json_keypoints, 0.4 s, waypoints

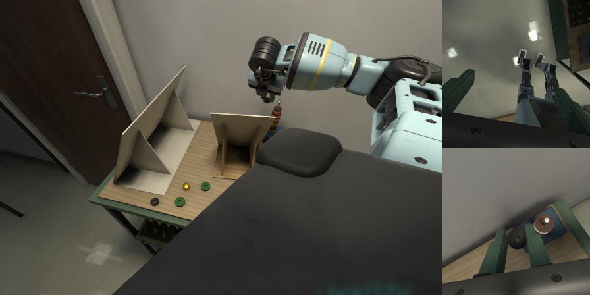R 412 -613 207, 12 -53 -84, -98 -20 -1, 26. L 260 240 388, 0 0 -100, 0 -100 0, 110. Base. Head -46 46. Camera 114 -58 556, 49 -50 -71, -72 -70 0
{"right": {"points": [397.7, -549.8, 307.9, 434.6, -608.6, 207.3, 389.5, -617.9, 206.8]}, "left": {"points": [259.9, 239.7, 508.3, 259.8, 174.7, 388.3, 259.9, 304.7, 388.3]}, "base": [0.0, 0.0, 0.000], "head": [-0.800, 0.795]}

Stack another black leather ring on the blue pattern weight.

{"right": {"points": [360.3, -573.0, 324.0, 398.5, -629.0, 222.9, 358.9, -640.3, 222.6]}, "left": {"points": [260.0, 239.8, 508.4, 260.0, 174.8, 388.4, 260.0, 304.8, 388.4]}}
